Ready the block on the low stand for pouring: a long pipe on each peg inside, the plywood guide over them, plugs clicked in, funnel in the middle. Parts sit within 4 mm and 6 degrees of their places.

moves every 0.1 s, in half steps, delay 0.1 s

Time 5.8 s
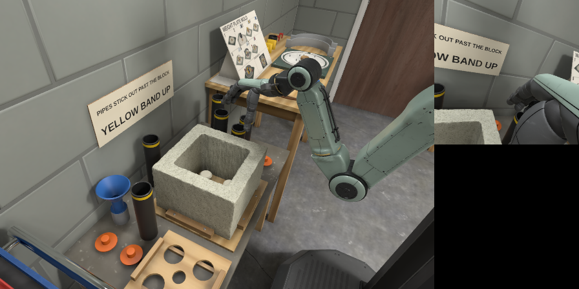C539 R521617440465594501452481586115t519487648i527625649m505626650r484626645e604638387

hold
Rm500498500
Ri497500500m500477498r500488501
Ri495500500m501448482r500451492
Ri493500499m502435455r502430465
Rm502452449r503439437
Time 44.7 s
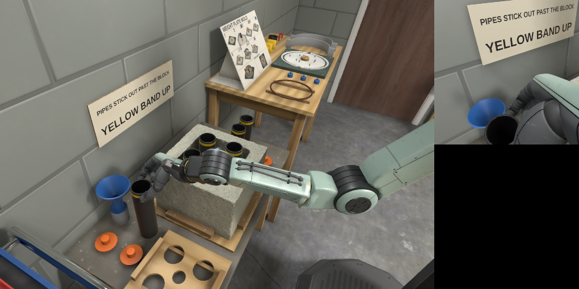C539 R454642382435573480470500596034t518520648i520592650m508553583r487549574e588621362

R505402502m500500496r500501497
R511392502t505539489m500500496r500501497
R520392503499502498500
R532394508499504498500m500500497r500501497
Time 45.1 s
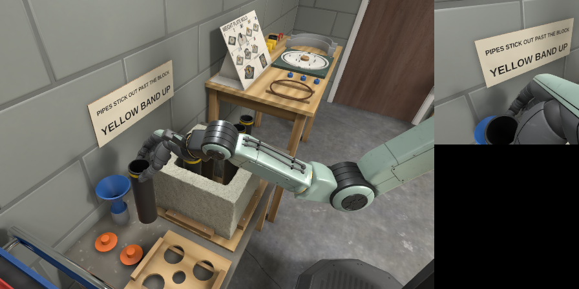C539 R457619383435573481472500596033t519520648i520592650m508553579r487550570e584618363

R542396511500504500500
R553404513500504500500m500501497r500501498
R562410514500504500500
R572418517500504500500
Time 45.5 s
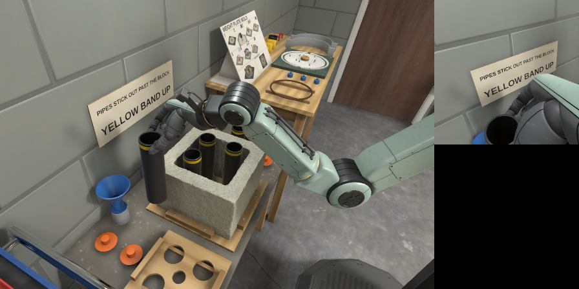C539 R469598386434573483475500597034t519520648i520592650m508554576r487551568e583617363

R579426519500504500500
R587438524499506498500
R592450533499506498500
R594472545499506498500
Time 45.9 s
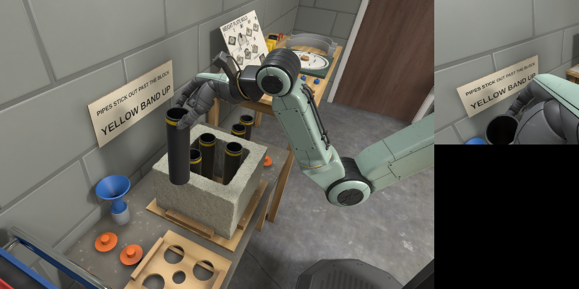C539 R486587391433573485478500598034t519520648i520592650m508554575r487551568e584618366

R593494554
R588512558499504498500
R581528556500504500500
R561548542502504499500
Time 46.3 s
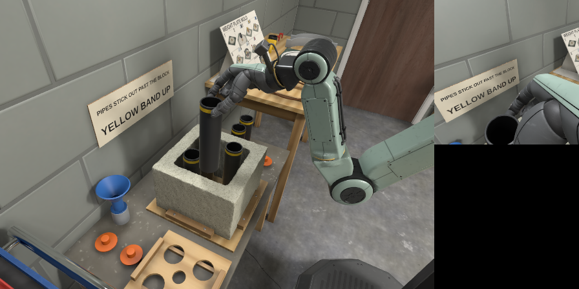C539 R505588403432573487481500598034t519520648i520592650m508554575r487551568e594625372

R540564528t505538489r500501499
R519560512
R506548504
R501526502
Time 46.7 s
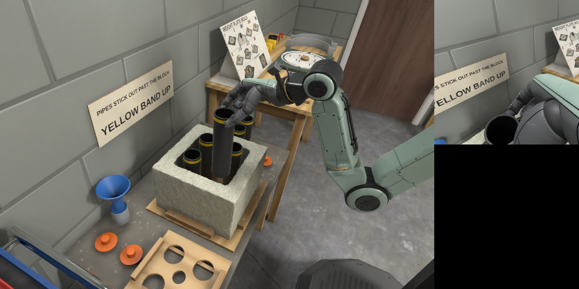C539 R511602406433573488482500598034t519520648i520592650m508554575r487552567e607632371

hold
hold
hold
hold
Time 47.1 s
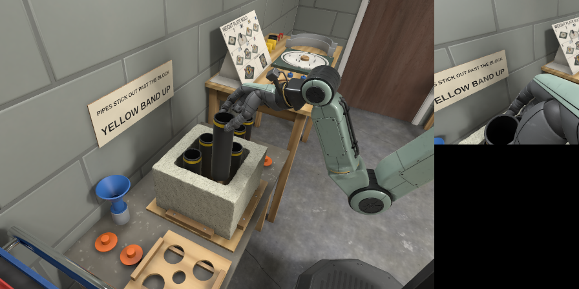C539 R511602407433573488482500598034t519520648i520592650m508554575r487552567e607632371

hold
R501498497
hold
R500498500
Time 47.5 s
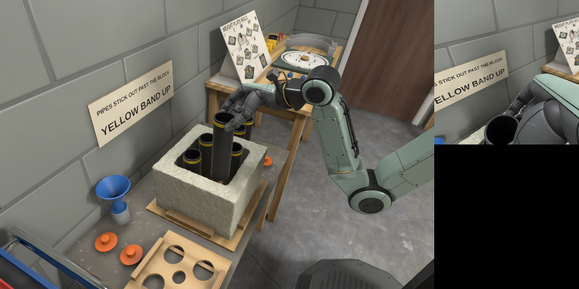C539 R511602406433573488482500598034t519520648i520592650m508554575r487552567e607632371

hold
hold
R502520499
R502542499
R502562499
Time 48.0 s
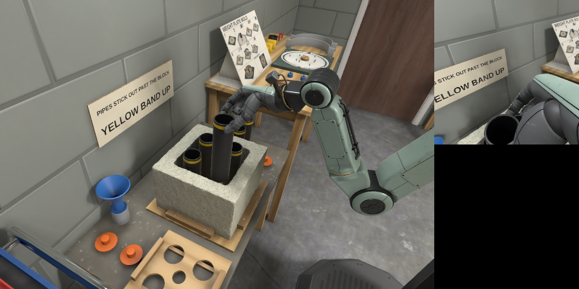C539 R511606406433573488482500598034t519520648i520592650m508554575r487552567e611634370

R502576499501500502500
R502584499
R502580499
R502574499
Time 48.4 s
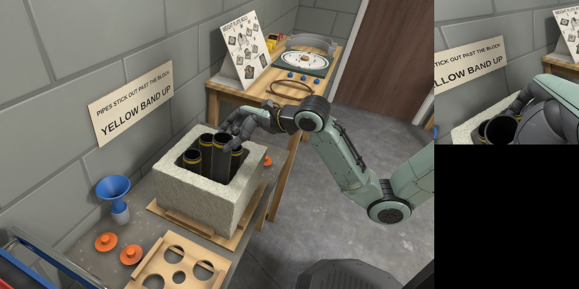C539 R511626406433573488482499598034t519520648i520592650m508554575r487552567e624639367

R500566500
R500550500
R502538499
R502534499
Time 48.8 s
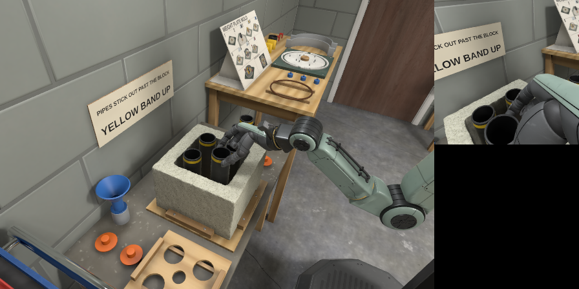C539 R511636406433573488482499598034t519520648i520592650m508554575r487552567e631640365

R500532500
R500532500
R502532499
R502530499
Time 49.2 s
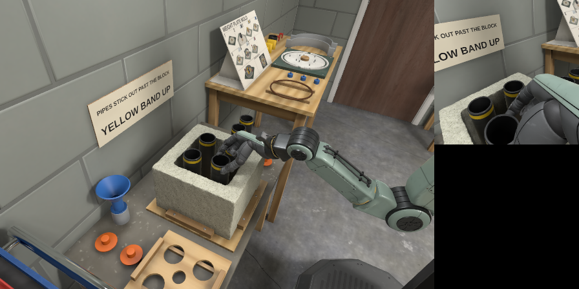C539 R511644406433573488482499598034t519520648i520592650m508554575r487552567e634641364

R500524500t505539490
R501514502
hold
hold
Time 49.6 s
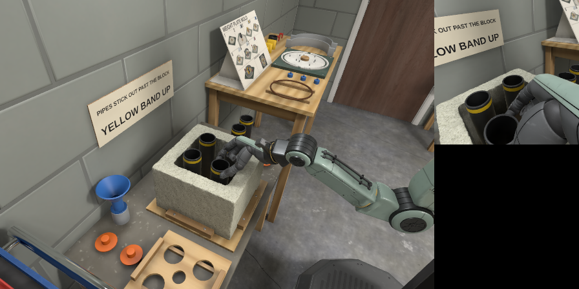C539 R511646406432573488482499598034t521520649i520592650m508554575r487552567e635641364

hold
R500500500
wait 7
Rt503537490i505464490
Rt501518497i502482497
Rt500499500i500500501
Ri500501500
hold
Rt501500500i500500499
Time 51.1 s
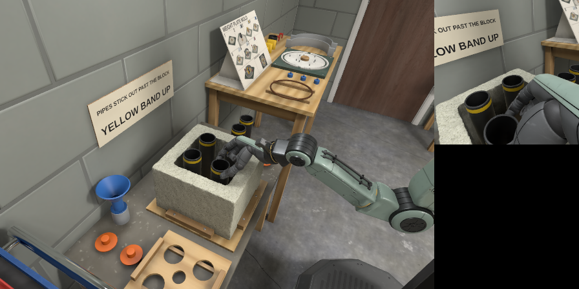C539 R511646406432573488482499598038t520517649i520594650m508554575r487552567e635641364

Rt500499500i500501500
Rt500495500i500505500m500500501r500499501
Rt499491500i500509500m500499507r500498506
Rt499494500i500506500r500497508
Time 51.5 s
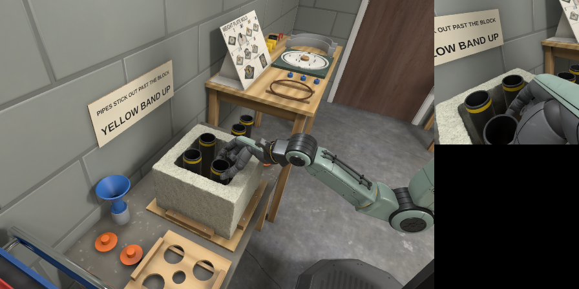C539 R511646406432573488482499598044t521513649i520599650m508553577r487551569e635641364

Rt499498500i500502500m500500507r500497508
R503488501t499502500i500498500m500500507r500499506
R509472501t499500500i500499500m500500506r500500504
R510452499t500496500i500504500m500499505r500500503
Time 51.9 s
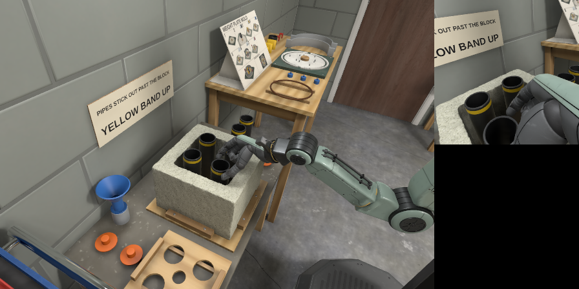C539 R512644406432573488482499598046t519511649i520601650m508553587r487548578e635641364

R511432496499502498500t500492500i500508500
R497428486501504496500t500490500i500511500r500500501
R476436474501506496500t500489500i500511500
R450452460500508494500t500489500i500511500
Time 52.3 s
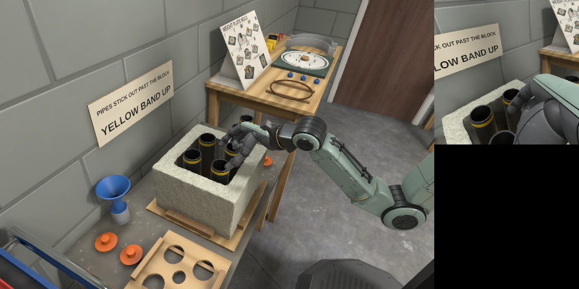C539 R510628403434574491486500599065t519499649i519614650m508552589r487548580e626639365

R427470449500512489500t500489499i500510499
R415488441499518485500t500492499i500507499
R414496437498520484500
R420502435500520483500
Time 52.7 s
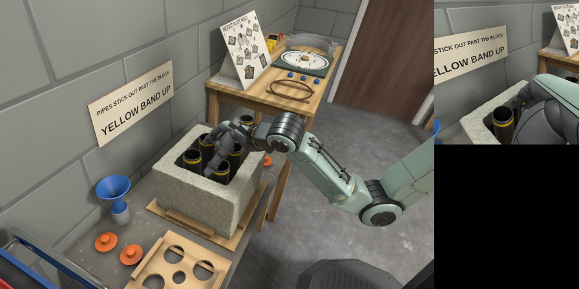C539 R494626392441580498498501600079t519489648i519623649m508552589r487548580e603631361

R429506438500520483500
R436512440498520484500
R450522443499520485500
R459530444499520485500
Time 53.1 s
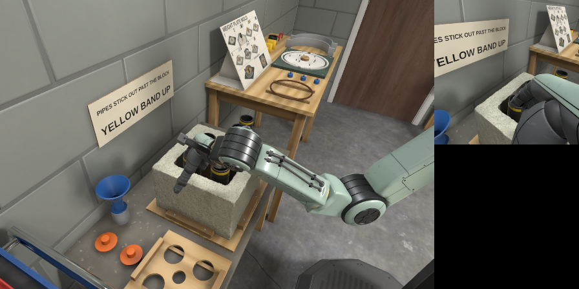C539 R480630377453588508516500599080t519489648i519623649m508552589r487548580e585619353

R470536445499520485500
R484544448498520484500
R497554450498520484500
R512560456500520483500
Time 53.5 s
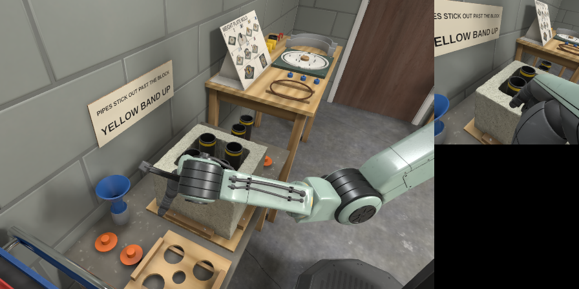C539 R477641366465593514532497595080t519489648i519623649m508552589r487548580e575608345

R523564462500522481500
R532568465498520484500
R542570470498516488500
R545564478499510490500
